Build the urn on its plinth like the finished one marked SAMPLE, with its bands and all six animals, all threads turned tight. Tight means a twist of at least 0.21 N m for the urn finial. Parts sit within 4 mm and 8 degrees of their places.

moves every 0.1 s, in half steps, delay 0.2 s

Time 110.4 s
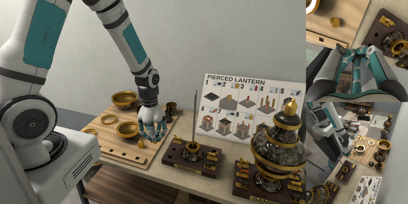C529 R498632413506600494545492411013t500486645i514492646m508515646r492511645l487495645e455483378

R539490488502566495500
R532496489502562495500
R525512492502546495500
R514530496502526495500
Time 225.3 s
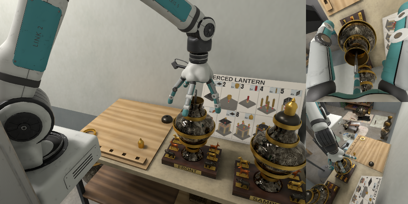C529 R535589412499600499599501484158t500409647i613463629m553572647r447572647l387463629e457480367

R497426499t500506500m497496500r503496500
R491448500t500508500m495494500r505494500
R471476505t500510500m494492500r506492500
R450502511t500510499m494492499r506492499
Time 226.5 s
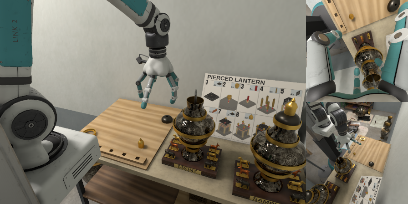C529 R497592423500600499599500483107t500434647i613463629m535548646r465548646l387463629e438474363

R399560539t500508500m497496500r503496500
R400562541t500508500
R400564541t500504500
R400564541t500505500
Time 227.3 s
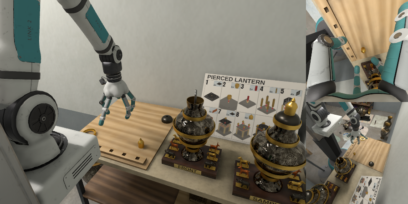C529 R454620441501600499599499483083t500449647i612463630m529540646r471540646l388463629e434478380

R398558542
R398556542i503499497
R398556542
R403554542i503499497
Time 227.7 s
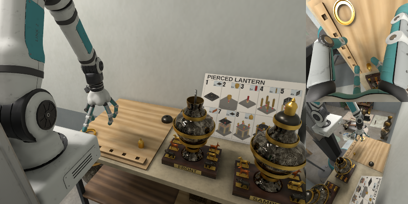C529 R432633451501600499599498483085t500449647i611464631m529541646r471541646l388463629e427485395

R419552534
R440550524
R468546513
R491538504503498501500
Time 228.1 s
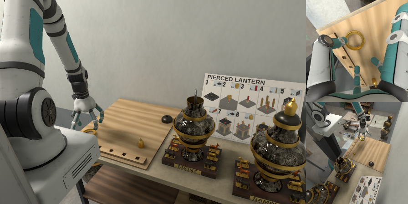C529 R414644458501600499599499483086t500449647i611464631m530541646r470541646l388463629e418494407

R502522499
hold
hold
hold
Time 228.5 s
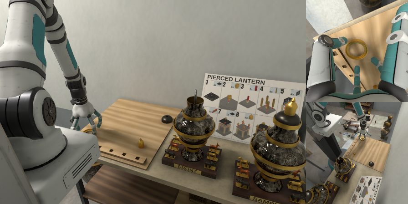C529 R413650459501600500599499484086t500449647i611464631m530541646r470541646l388463629e417497410

hold
hold
hold
R503498496
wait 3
R499512498
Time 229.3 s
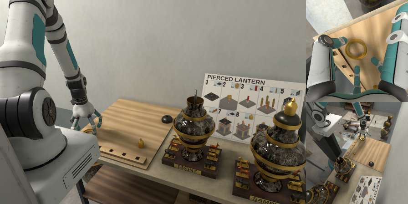C529 R413650459501600500599499484086t500449647i611464631m530541646r470541646l388463629e417497410

R496526497499500503500
R498528496
R502520499
R501512497
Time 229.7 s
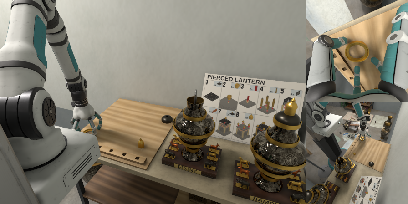C529 R413654459500600499599500484086t500449647i611464631m530541646r470541646l388463629e417500413

hold
hold
Rt500502500i501499499m499499500r501499500
Rt500505500m497496500r503496500
Rt500509500m495493500r505493500
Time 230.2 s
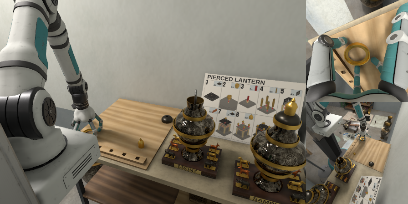C529 R413656459500600500599500484086t500449647i611464631m530541646r470541646l388463629e417502414

Rt500511500i501500499m494491500r506491500
Rm496494500
Rt500504499i500501500r502497499l501501501
Rt500506498i497501503m497496499r503496499l505502504
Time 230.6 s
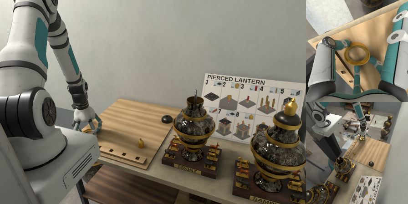C529 R413656459500600500599500484068t500458647i612464630m525534647r475534647l388463629e417502414

Ri494502505l506502505
R501496497t500508498i493502506m496494498r504495499l506502505
R501486497t500507498i493502505l506502505
R502472499i494502504l506502505
R502460499i496501503r503494498l506502504
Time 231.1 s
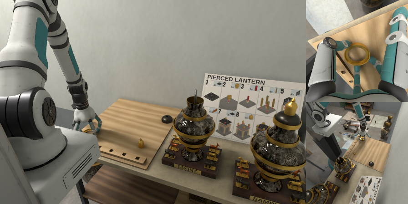C529 R413656459500600499599500484067t500459646i605466636m524534647r476534647l394465635e417501414

R501456497i494502504l506502504
R501470497l506502504
Ri498501501r503495499l507502504
Ri498500501l507502504
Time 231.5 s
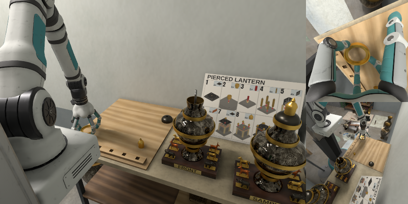C529 R413648459500600500599500484067t500459647i599468641m524534646r476534646l401468640e418496409

Ri498500501
R501494497i497501502l504502502
R508478494
R522458490
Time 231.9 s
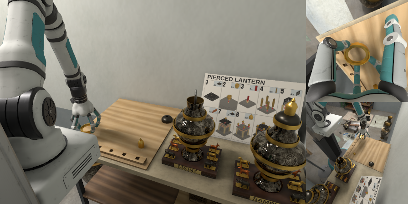C529 R413648459500600500599500484067t500459647i596469642m524534646r476534647l408470644e418496409

R550444479r504495498l502500501
R578436469
R597434461
R606434456
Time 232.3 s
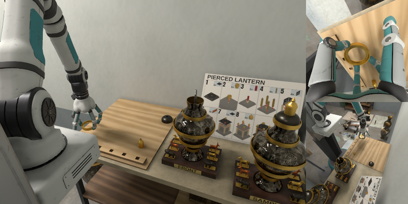C529 R420639456500600500599500484067t500459647i594470644m524534646r476534646l410471645e423488400

R608434457
R608434457
R608432457
R608430457
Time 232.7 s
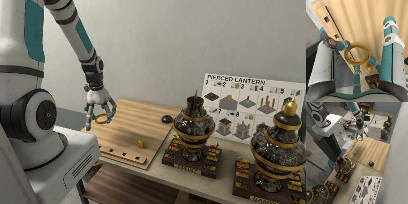C529 R442625448499600500599501484067t500459647i594470644m524534646r476534646l411471645e432480385

R607428460
R607426460
R606424458
R606426458
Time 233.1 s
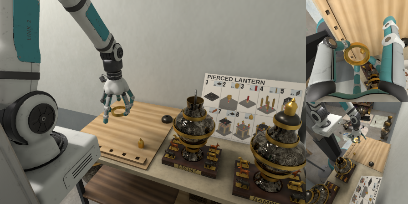C529 R465611439499600500599501484067t500459647i594470644m524534646r476534646l411471645e435476372

R607426460
R607428460
R606428458
R606428458
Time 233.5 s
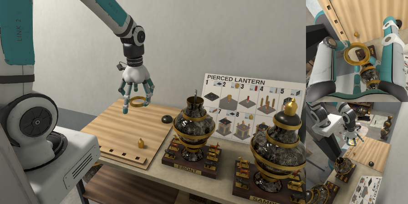C529 R487595430499600500599501484067t500459647i594470644m524534646r476534646l411471645e436474364

R607430456
R607432456
R607434456
R603438456
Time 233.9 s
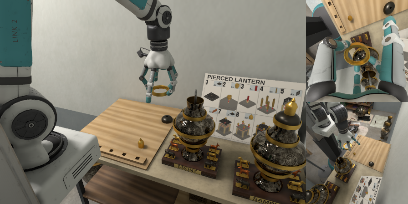C529 R510580421499600500599501484067t500459647i594470644m524534646r476534646l411471645e441474362

R589452460
R571470468
R544498481
R522524490
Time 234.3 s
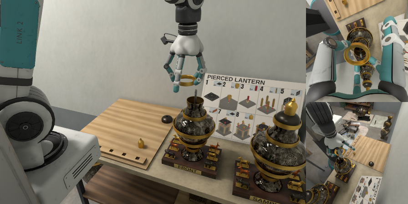C529 R530569413499600500599501484067t500459647i594470644m524534646r476534646l411471645e448477363

R506552495
R499568498
R497564499
R499546498
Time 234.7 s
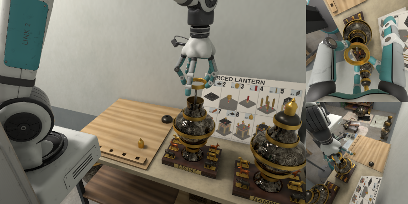C529 R535576411500600500599500484067t500459647i594470644m524534646r476534646l411471645e453478365

R498524496
hold
R497498499
hold
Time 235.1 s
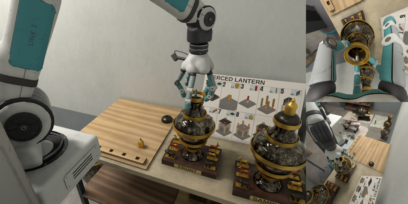C529 R535585411500600499599500484067t500459647i594470644m524534646r476534646l411471645e455479366

hold
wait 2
R496496497
hold
hold
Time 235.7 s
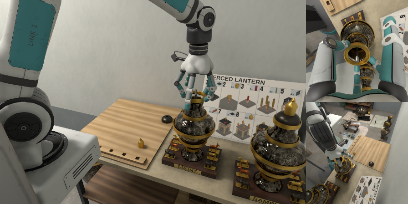C529 R535585411500600500599500484067t500459647i594470644m524534646r476534646l411471645e455479366

hold
R500504500498500501500
R500512500
R500514500
R499510498
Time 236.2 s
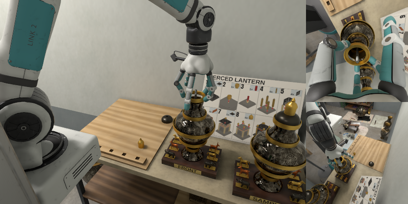C529 R535586411499600499599500484067t500459647i594470644m524534646r476534646l411471645e455480367

R498508496
R498506496
hold
hold
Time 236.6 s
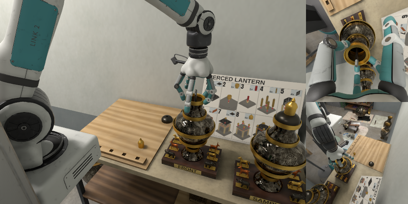C529 R535589411499600499599500484067t500459647i594470644m524534646r476534646l411471645e456480367

R499500498i501500499m496496499r502495499
Rt500499502i499500500m500502502r498501502
Rt500481505i497501502m511516505r488515505l502501501
Rt500464503i494502502m520526503r481526503l503501501
Rt500456498i493502503m526535498r475535498l503501501
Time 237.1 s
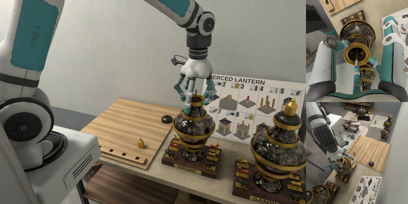C529 R535589411500600499599500484069t500458648i593470644m524535647r475535647l411471645e456480367

Ri494502502m520526496r481527496
Rm512516496
hold
Rt500497499
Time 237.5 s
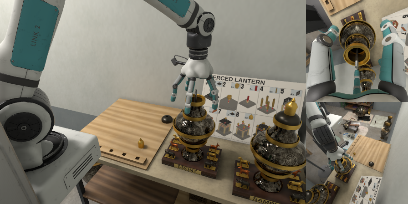C529 R535589411499600499599500484155t500414648i587472646m550569648r450569648l414472646e456480367

Rt500497499
R497496499t500499500
R497484499
R499470498
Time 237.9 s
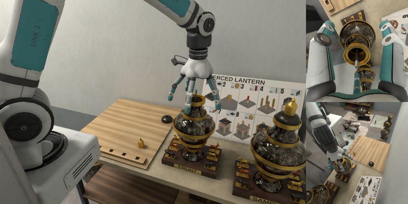C529 R535589411499600499599500484158t500409646i586472647m553573647r448572647l414472646e456480367

R498454496
R498444496t500502500i498501500m499499500r501499500l502501500
R497444499t500505500i495502500m497496500r503496500l505502500
R497452499t500508500i492503500m495493500r505494500l508503500
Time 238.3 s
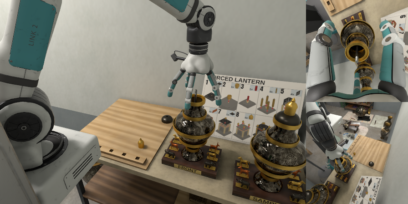C529 R535582411499600499599500484158t500410647i586472647m553573647r448572647l414472646e453479365

R498466505t500510500i490503500m494492500r506492500l510503500
R496478515t500510500i490503500m494492500r506492500l510503500
R494496529t500508500i490503500m494492500r506492500l510503500
R493506545499500498500t500506500i490503500m494492500r506492500l510503500
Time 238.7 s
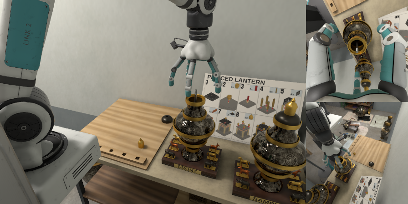C529 R535573412500600499599500484144t500420647i576476647m547565647r453565647l424475647e451478365

R490518558t500505500i490503500m494492500r506492500l511504500
R487528566501500497500t500506500i490503500m494492500r506492500l511504500
R487538570t500507500i490503500m494491500r506492500l511504500
R487544570t500508500i490503500m494491500r506492500l511503500
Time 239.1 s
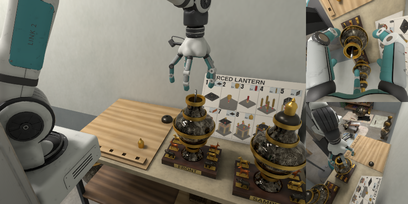C529 R533576423500600498599499484122t500428647i564479647m540555647r460555647l436479647e454480370

R486548569502498499500t500508500i489503500m494491500r506491500l511503500
R483552566t500508500i489504500m493491500r506491500l511504500
R480558560t500508500i490503500m493491500r506491500l505502500
R479562554t500508500i495502500m497496500r503496500l505502500
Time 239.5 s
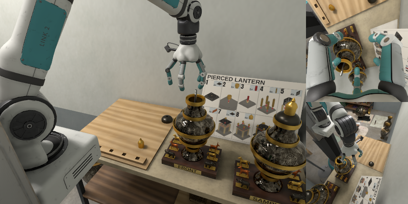C529 R530586438501600498599499485100t500438647i552483647m533545647r467546647l449483647e458485379

R478564551t500509500i496501500m497496500r503495500l504501500
R476564551t500510500
R476564551t500504499i492503498m495493498r505493498l507502499
R477562553t500513497i480507494m488483494r513483494l520506494
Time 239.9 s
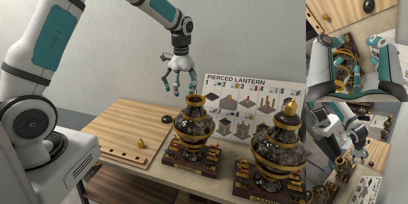C529 R526599451501600498599499485083t500448647i545485647m528539647r472539647l455485647e462491388

R477562555t500502500i501500500m500500499r500500499l499500500
R479562554503502501500i506498501m503505501l495498501
R479564554
R478562552t500499500i505498501r497505501
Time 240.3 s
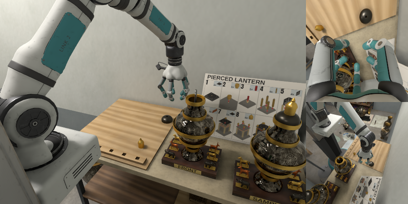C529 R521613463501600499599499484062t500457646i536489645m522530645r478530645l464488645e464499398

R480564551
R482566551l499500500
R484566545
R486564540
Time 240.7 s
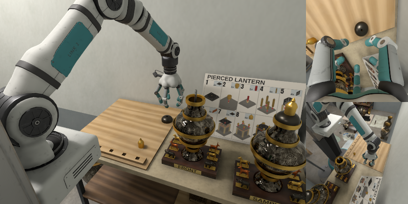C529 R517627474501600499599499484075t500454647i544486647m526537646r474537646l457486647e466510407

R489560528
R493552514
R498538505
R500526500
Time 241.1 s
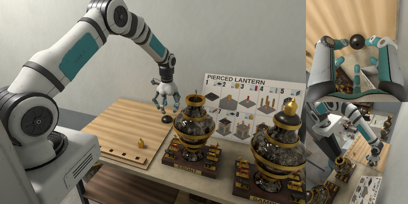C529 R514641482501600499599499484075t500454647i544486647m527537646r474537646l456486647e467520414

R499512498
hold
hold
R498522496501500502500
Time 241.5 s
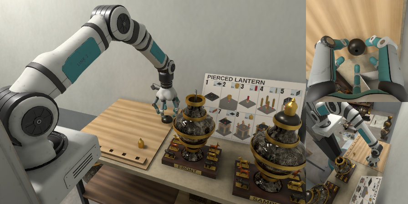C529 R514646483501600499599499484075t500454647i544486647m527537646r474537646l456486647e468523415

R498544496
R499548498
R500532500
R499516498
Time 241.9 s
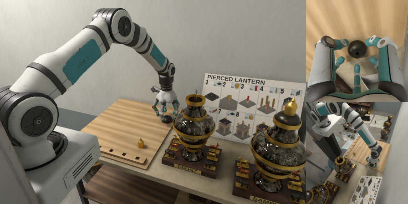C529 R514652483500600500599500484075t500454646i544486647m527537646r474537646l456486647e469527416

hold
hold
Rt500502500i498501500m500499500r500499500l502501500
Rt500505500i495502500m497496500r502496500l505502500
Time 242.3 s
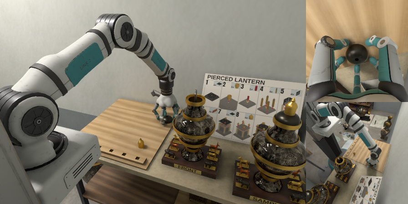C529 R514656483500600500599500484075t500454646i544486647m527537646r474537646l456486647e469529417

Rt500508500i492503500m495493500r504493500l508503500
Rt500510500i490503500m494491500r506491500l510503500
Rt500503499i496501499m498497499r502497499l504501499
Rt500506498i491503497m495493498r505494498l509503497
R499496498t500505498i492503497m495493497r505494497l509503497
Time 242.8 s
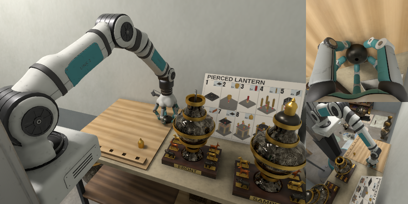C529 R514656483500600500599500484059t500463647i536488647m522531646r478530646l464488647e469529417

R499484498t500506499
R499472498i492503498r504494498
R501460497
R500458496
